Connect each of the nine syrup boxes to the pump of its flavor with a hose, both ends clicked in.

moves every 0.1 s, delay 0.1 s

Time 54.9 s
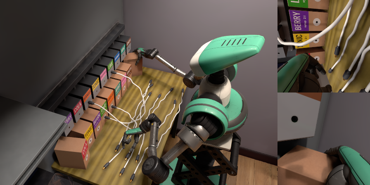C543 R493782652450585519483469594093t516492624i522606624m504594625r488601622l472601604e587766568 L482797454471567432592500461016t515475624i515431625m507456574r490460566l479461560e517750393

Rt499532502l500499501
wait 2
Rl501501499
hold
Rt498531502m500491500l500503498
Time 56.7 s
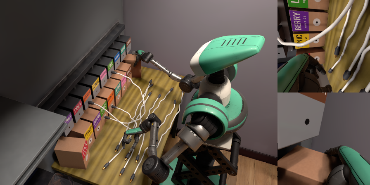C543 R493782646457585531510470595093t514492624i522606624m504594626r487601622l472600604e580768559 L483797454471567432592500460016t515475624i515431625m507456574r490460566l479461560e517750393

R495501489500511500500t501531502l501497502e494497501
R496501491500509500500e493497498 Le497498501
R497501494l500501499
R498501496501503500500l500499500
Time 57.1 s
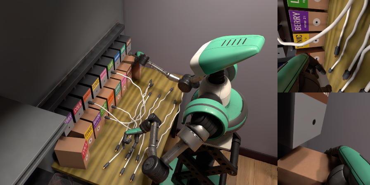C543 R492782642462585537522470593093t515492624i522606624m504594626r488601622l472600605e577767558 L483797454471567432592500461016t515475624i515431625m507456574r490460566l479461560e516749393

R498501498
Rl501498501
hold
Rt499523502i499489503m500493499r500498500l501499501
R499501499t499508501i500496501m500498500r500499500l500499500
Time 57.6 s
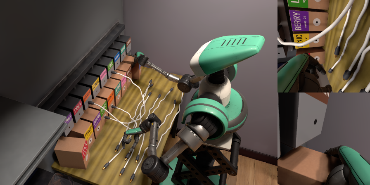C543 R492782642463584538524469592092t517492624i522606624m504594626r488600622l471599605e576767558 L482797454471567432592500461016t515475624i515431625m507456574r490460566l479461560e516749393

R499501500t500499500i500501500m500501500r500501500l500501500
Rt500499500m500501500r500502500l500499500
R500499499t499499500i500501500m500502500r500502500l500501500
R505493499t499499500i500501500m500503500r500503500
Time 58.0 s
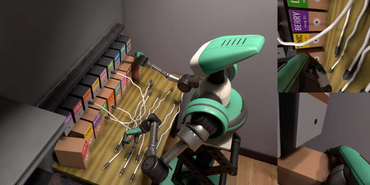C543 R492782642463584538524469592096t517489623i522609623m504595625r488602622l471598605e576767558 L482797454471567432592500461016t515475624i515431625m507456574r490460566l479461560e516749393

R512486498499499499500t499497499m500507500l501504498
R520478496500498497500i499498501m500510500r500504500l501506497
R527474494500497494500t499499500
R529475493501495491500i500498501r500501500l500502499
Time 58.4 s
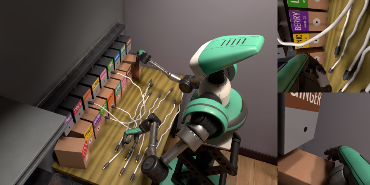C543 R497776641464585538521468592096t516487623i521608623m504604626r488606622l472603603e579768558 L482797454471567432592500461016t515475624i515431625m507456574r490460566l479461560e516749393

R528480493501494489500
R523486494501495489500t500501500i500499500
R517489495500496492500
R509494498500498496500
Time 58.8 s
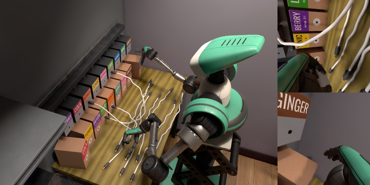C543 R508769638474589537510465593096t515487623i521605624m504606625r488607622l472604602e586771559 L482797454471567432592500461016t515475624i515431625m507456574r490460566l479461560e516749393

R504498499
hold
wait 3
Rm500498500
Ri498500500m500481498r500491502l500498501
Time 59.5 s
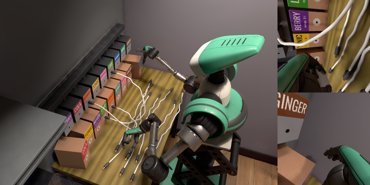C543 R510768638475590536508465593096t515487623i521606624m504606625r488607622l472604602e587771559 L482797454471567432592500461016t515475624i515431625m507456574r490460566l479461560e516749393

Ri496500500m501452484r500458494l502478507
Ri495500500m502445459r502437467l506447496
Ri496500500m502463454r503451447l507440468
Rr502479458l504463452
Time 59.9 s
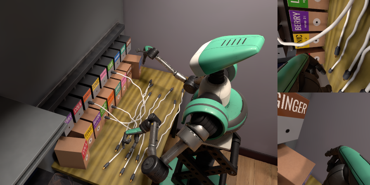C543 R510768638475590536508465593075t515487623i517606624m505549595r489548601l476561605e587771559 L482797454471567432592500461016t515475624i515431625m507456574r490460566l479461560e516749393

hold
Rm500499496l500500488
Rm500500498r500501495l501501496
Rr500500498l501500498
Rr500500498
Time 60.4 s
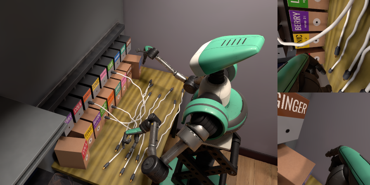C543 R510768638475590536508465593072t515487623i515606624m506544574r490540568l479539561e587771559 L482797454471567432592500461016t515475624i515431625m507456574r490460566l479461560e516749393

Rr500501499l500500499
Rr500501499
Rr500501499
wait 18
R502502499500498497500t500512502i500495502 L495504490
R503505497501496494500t500518502i500489502 L490509480
R505508494502493491500t500516501i500489501 L486513472
